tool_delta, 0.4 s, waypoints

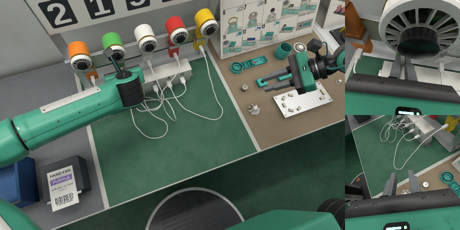R 314 586 346, -76 65 0, 1 1 100, 27. L -156 631 414, -27 65 71, 94 0 35, 11. Base. Camera 766, 2 93 37, 100 -3 0

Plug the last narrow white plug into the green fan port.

L499500499500500500512 B500500500
